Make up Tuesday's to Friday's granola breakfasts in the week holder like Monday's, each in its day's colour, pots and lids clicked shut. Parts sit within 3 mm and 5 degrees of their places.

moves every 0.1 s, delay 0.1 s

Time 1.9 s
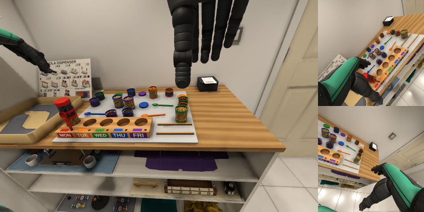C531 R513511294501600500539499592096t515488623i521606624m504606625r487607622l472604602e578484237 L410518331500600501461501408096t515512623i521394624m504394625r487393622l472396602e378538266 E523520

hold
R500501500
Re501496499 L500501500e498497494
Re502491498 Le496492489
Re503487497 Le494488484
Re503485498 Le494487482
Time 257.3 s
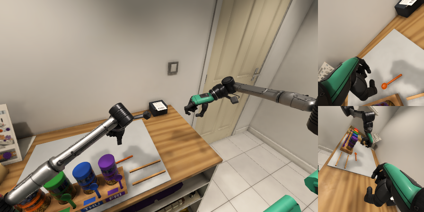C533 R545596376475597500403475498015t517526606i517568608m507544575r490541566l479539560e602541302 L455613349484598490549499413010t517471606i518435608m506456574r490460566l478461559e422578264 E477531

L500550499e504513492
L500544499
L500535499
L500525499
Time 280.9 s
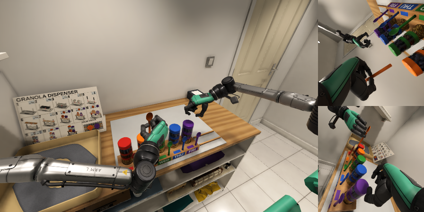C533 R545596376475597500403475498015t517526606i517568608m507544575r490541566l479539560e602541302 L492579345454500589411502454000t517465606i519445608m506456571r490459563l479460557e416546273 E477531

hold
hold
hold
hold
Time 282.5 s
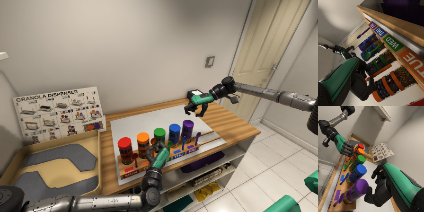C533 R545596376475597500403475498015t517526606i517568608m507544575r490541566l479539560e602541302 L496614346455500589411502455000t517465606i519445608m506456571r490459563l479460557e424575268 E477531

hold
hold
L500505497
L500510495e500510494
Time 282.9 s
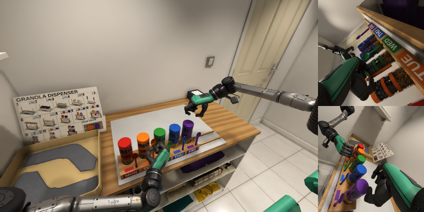C533 R545596376475597500403475498015t517526606i517568608m507544575r490541566l479539560e602541302 L495615346455501589411502455000t517465606i519445608m506456571r490459563l479460557e424575267 E477531

L500513496e501514492
L499511498e501512492
L500508499e501508495
L500506500
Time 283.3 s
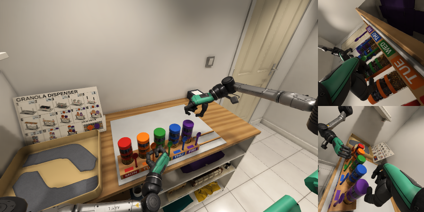C533 R545596376475597500403475498015t517526606i517568608m507544575r490541566l479539560e602541302 L495620345455501589411502455000t517465606i519445608m506456571r490459563l479460557e425580265 E477531

L500503500
hold
hold
hold
L499506500501499500500
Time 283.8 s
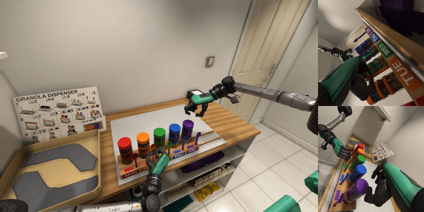C533 R545596376475597500403475498015t517526606i517568608m507544575r490541566l479539560e602541302 L495620345455501589411502455000t517465606i519445608m506456571r490459563l479460557e425580264 E477531

L499511500501497500500
L500513499
L500510499
L500507499500500499500
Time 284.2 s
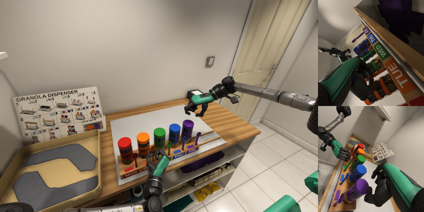C533 R545596376475597500403475498015t517526606i517568608m507544575r490541566l479539560e602541302 L495624345452500588412502452000t517465606i519445608m506456571r490459563l479460557e427583263 E477531

hold
hold
hold
Lt500499500i500501500
Lt501500500i500501500
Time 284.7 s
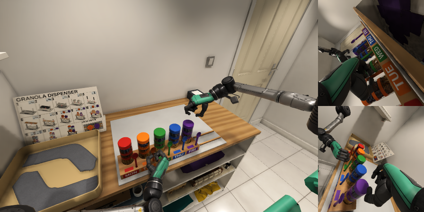C533 R545596376475597500403475498015t517526606i517568608m507544575r490541566l479539560e602541302 L495625345452500588412503453000t517465606i519445608m506456571r490459563l479460557e428583263 E477531

Lt500501500i500499500
Lt500502500i500498500
Lt500503500i500496500
Lt500508501i499490500m500500502r500500502l500500501
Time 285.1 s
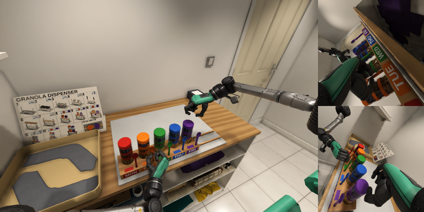C533 R545596376475597500403475498015t517526606i517568608m507544575r490541566l479539560e602541302 L495625345453500588412503453001t518466606i519444608m506456570r490459563l479460557e428583263 E477531

Lt499509500i498488499l500500502
Lt499505500m500500502
Li499496500m500500502r500501502
Ll500501501
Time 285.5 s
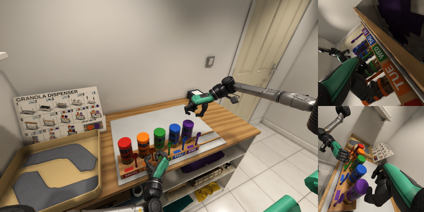C533 R545596376475597500403475498015t517526606i517568608m507544575r490541566l479539560e602541302 L495625345453500588412503453015t517475606i517432607m506457573r490459565l479460559e428583263 E477531

hold
hold
hold
hold
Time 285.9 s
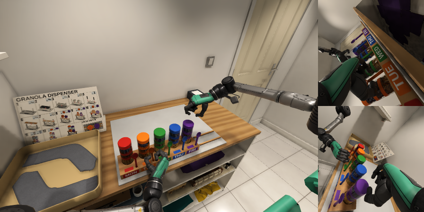C533 R545596376475597500403475498015t517526606i517568608m507544575r490541566l479539560e602541302 L495625345453500588412503453015t517474606i517432608m506457574r490460566l479461559e428583263 E477531

hold
hold
Lt501495500i501505500
hold
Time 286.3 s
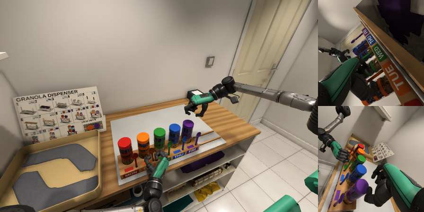C533 R545596376475597500403475498015t517526606i517568608m507544575r490541566l479539560e602541302 L495625345453500588412503453015t517474606i517432608m506457574r490460566l479461559e428583263 E477531

Li501505500
Lt500498500i500505500
Li500505500
Lt500499500i501505500
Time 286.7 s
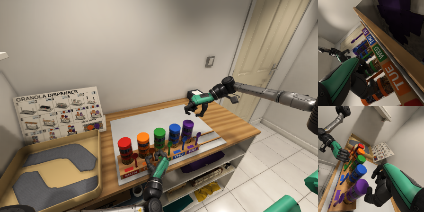C533 R545596376475597500403475498015t517526606i517568608m507544575r490541566l479539560e602541302 L495625345453500588412503453007t518469607i518438608m506457574r490460566l479461559e428583263 E477531

Lt500497500i501505500
Lt500496500i501505500
Lt500496500i500505500
Lt500497500i500505500
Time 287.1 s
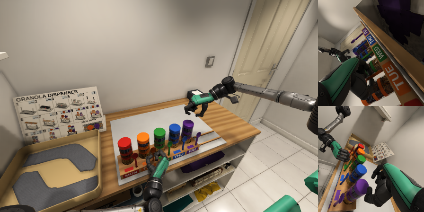C533 R545596376475597500403475498015t517526606i517568608m507544575r490541566l479539560e602541302 L495625345453500588412503453000t518466607i519445608m506457574r490460566l479461559e428583263 E477531

Lt500501499i500501499
Lt500500499i500502498m500500499r500499499l500500499
Lm500500498r500499498l500500498
Lt500498499i500503499m500500497r500500497
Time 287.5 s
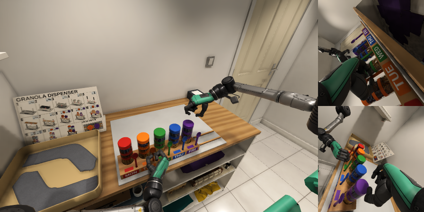C533 R545596376475597500403475498015t517526606i517568608m507544575r490541566l479539560e602541302 L495625345453500588412503453000t518466606i519446608m506457574r490460566l479461559e428583263 E477531

Lr500500498l500499498
hold
hold
L500500500500498501500
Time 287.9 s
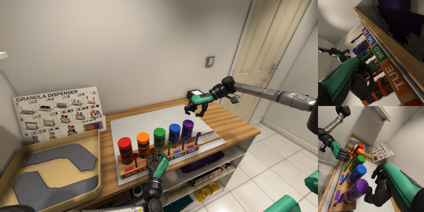C533 R545596376475597500403475498015t517526606i517568608m507544575r490541566l479539560e602541302 L495625345453500588412503453000t518465606i519446609m506457571r490459563l478460557e428583263 E477531

L501500500499496501500
L501499500498494502500
L501499500498494502500
L501500500498495501500
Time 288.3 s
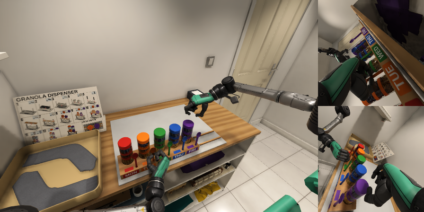C533 R545596376475597500403475498015t517526606i517568608m507544575r490541566l479539560e602541302 L495625345447500585415501447000t518465606i519446609m506457571r490459563l478460557e431585263 E477531

L501500500499496501500
hold
hold
Lt500499500r500500499
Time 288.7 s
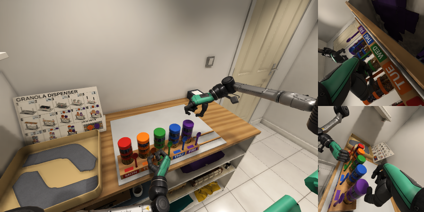C533 R545596376475597500403475498015t517526606i517568608m507544575r490541566l479539560e602541302 L495626345443501582418499443000t518465606i519446609m506457571r490459563l478460557e432585263 E477531

Lt500499500i500501500r500500499
Lt500501500i500499500r500500501
Lt500502500i500498500r500500501
Lt500502500i500498500
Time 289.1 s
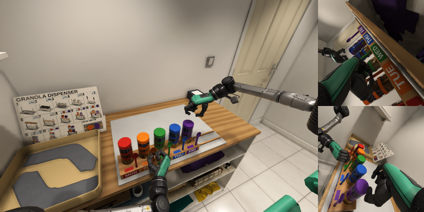C533 R545596376475597500403475498015t517526606i517568608m507544575r490541566l479539560e602541302 L495625345444501583417499444000t518466606i519446609m506457571r490459563l478460557e432585263 E477531

Lt500504500i499495500m500500501
Lt499508500i498489499m500500502r500500501l500500501
Lt499509500i498488499r500500502l500500502
Lt500505500m500500502l501501502
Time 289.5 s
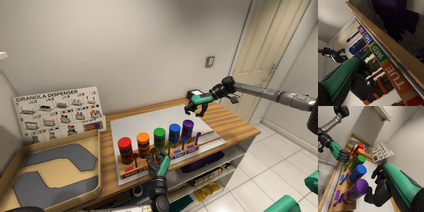C533 R545596376475597500403475498015t517526606i517568608m507544575r490541566l479539560e602541302 L495625345444501583417499444007t517471606i518440609m506457572r490459564l478460557e432585263 E477531

Lt500501500l500500501
Lt500498500i500499500r500500501l500500501
Lm500500501l500500501
Lt500499500
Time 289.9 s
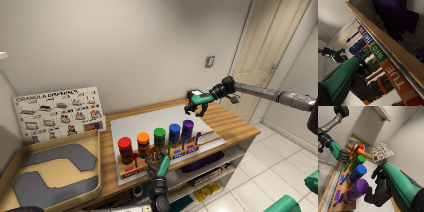C533 R545596376475597500403475498015t517526606i517568608m507544575r490541566l479539560e602541302 L495625345444501583417499444016t517475606i517432608m506457574r490460566l478460559e432585263 E477531

hold
hold
hold
hold
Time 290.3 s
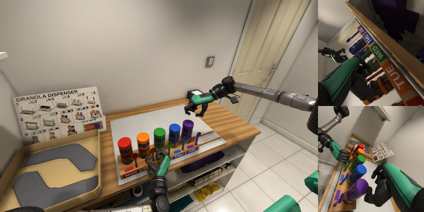C533 R545596376475597500403475498015t517526606i517568608m507544575r490541566l479539560e602541302 L495625345444501583417499444015t517474606i517432608m506457574r490460566l478461560e432585263 E477531

hold
hold
hold
hold
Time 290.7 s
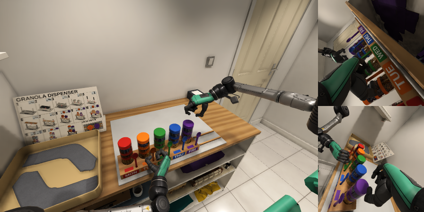C533 R545596376475597500403475498015t517526606i517568608m507544575r490541566l479539560e602541302 L495625345444501583417499444015t517474606i517432608m506457574r490460566l478461560e432585263 E477531

hold
L504497493
L509492487500500499500
L508477487499502496500e490492503
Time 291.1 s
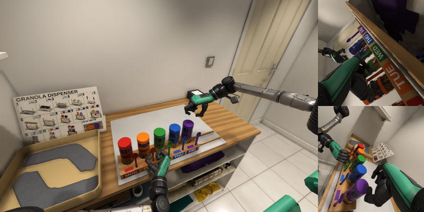C533 R545596376475597500403475498015t517526606i517568608m507544575r490541566l479539560e602541302 L496625343444501583417499444015t517474606i517432608m506457574r490460566l478461560e432586263 E477531

L504462492497506493500e478483505
L500457497496509490500e469478504
L497461499496510487500e467479500
L492466501495509485500
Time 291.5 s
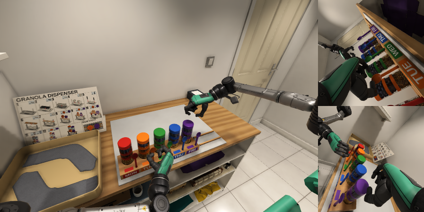C533 R545596376475597500403475498015t517526606i517568608m507544575r490541566l479539560e602541302 L498611340452511587413506451015t517474606i517432608m506457574r490460566l478461560e421578264 E477531

L487469502494507484500
L481473502493503484500
L477478503492499484500
L474482504491496484500
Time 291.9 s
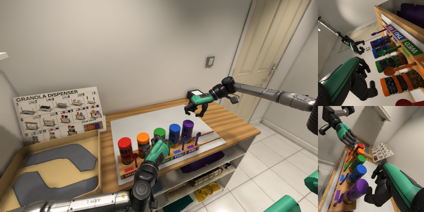C533 R545596376475597500403475498015t517526606i517568608m507544575r490541566l479539560e602541302 L494601340463526589412520457015t517474606i517432608m506457574r490460566l478461560e411573261 E477531

L472485504491495484500e478490488
L471488504491494484500e479489488
L470489504491494484500
L470491504490494485500
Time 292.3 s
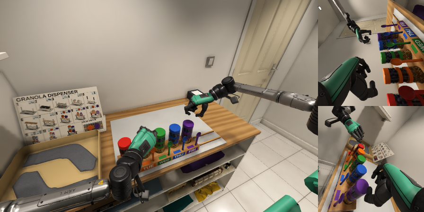C533 R545596376475597500403475498015t517526606i517568608m507544575r490541566l479539560e602541302 L482595342466548581422534448015t517474606i517432608m506457574r490460566l478461560e400568255 E477531

L469493505490493485500
L469495505490492485500
L469496505490492485500
L469496504490491486500
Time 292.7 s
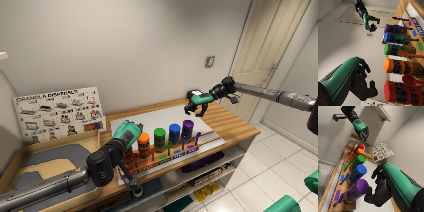C533 R545596376475597500403475498015t517526606i517568608m507544575r490541566l479539560e602541302 L469593344471566570436541435015t517474606i517432608m506457574r490460566l478461560e394566249 E477531

L469496505490491487500e488487491
L469497505489490488500e489487492
L468496505489490488500e490488492
L469497504489490488500
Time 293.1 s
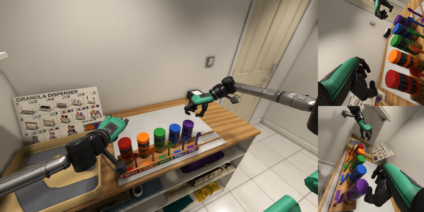C533 R545596376475597500403475498015t517526606i517568608m507544575r490541566l479539560e602541302 L457592345477580555453541422015t517474606i517432608m506457574r490460566l478461560e389561245 E477531

L468497505489489488500
L469498505488489489500
L468497506488489490500
L469497505488489490500
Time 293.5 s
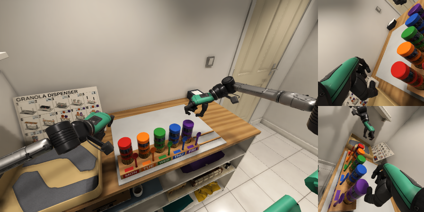C533 R545596376475597500403475498015t517526606i517568608m507544575r490541566l479539560e602541302 L444591347484591538472533410015t517474606i517432608m506457574r490460566l478461560e387557243 E477531

L469498505488488491500
L469499505487488491500
L469499505487488492500
L467500505487488493500e501490505
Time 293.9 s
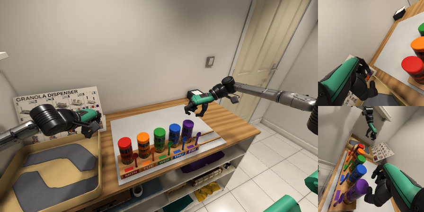C533 R545596376475597500403475498015t517526606i517568608m507544575r490541566l479539560e602541302 L432591348492598519491518402015t517474606i517432608m506457574r490460566l478461560e386554244 E477531

L465501506488489494500e502490507
L465504505490491495500
L467506504493493496500
L475507503496496498500
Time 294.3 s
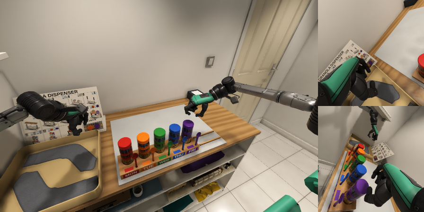C533 R545596376475597500403475498015t517526606i517568608m507544575r490541566l479539560e602541302 L418592350499600502506503400015t517474606i517432608m506457574r490460566l478461560e387552246 E477531

L484508501
L493506500
hold
hold
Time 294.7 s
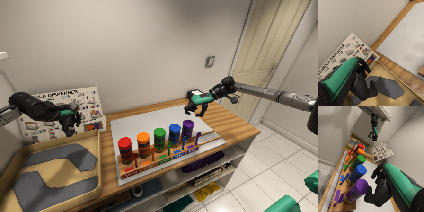C533 R545596376475597500403475498015t517526606i517568608m507544575r490541566l479539560e602541302 L412595351500600500508500400015t517474606i517432608m506457574r490460566l478461560e387553245 E477531

hold
hold
R505494499
R512487497
R520478495
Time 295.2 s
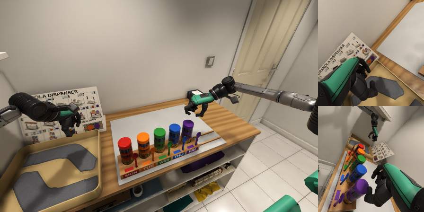C533 R547595376475597500403475498015t517526606i517568608m507544575r490541566l479539560e603540301 L412595350500600500508500400015t517474606i517432608m506457574r490460566l478461560e387553245 E477531

R526472494
R529468493
R530467493
R527471493
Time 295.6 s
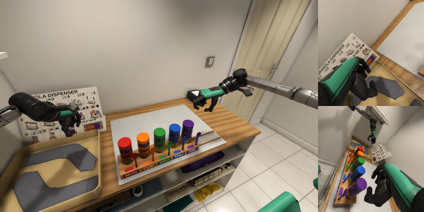C533 R557584373475597500403475498015t517526606i517568608m507544575r490541566l479539560e607539296 L412595351500600500508500400015t517474606i517432608m506457574r490460566l478461560e387553245 E477531

R522476495
R516483496
R510488498
R505494499
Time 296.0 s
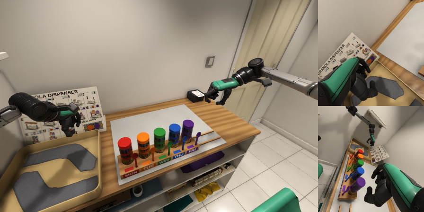C533 R566575371475597500403475498015t517526606i517568608m507544575r490541566l479539560e609538294 L412595351500600500508500400015t517474606i517432608m506457574r490460566l478461560e387553245 E477531

hold
hold
hold
hold
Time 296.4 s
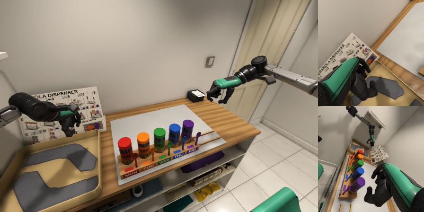C533 R566574371475597500403475498015t517526606i517568608m507544575r490541566l479539560e609538294 L412595350500600500508500400015t517474606i517432608m506457574r490460566l478461560e387553245 E477531

hold
hold
hold
hold
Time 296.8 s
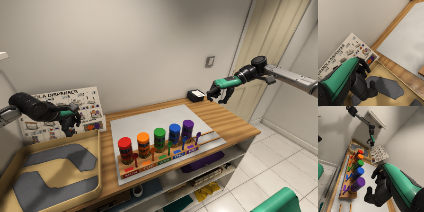C533 R566574371475597500403475498015t517526606i517568608m507544575r490541566l479539560e609538294 L412595351500600500508500400015t517474606i517432608m506457574r490460566l478461560e387553245 E477531

hold
hold
hold
hold
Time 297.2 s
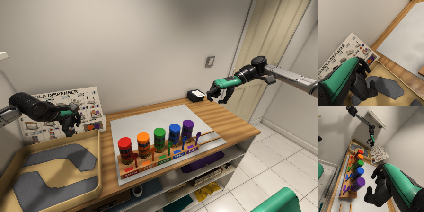C533 R566574371475597500403475498015t517526606i517568608m507544575r490541566l479539560e609538294 L412595351500600500508500400015t517474606i517432608m506457574r490460566l478461560e387553245 E477531

done
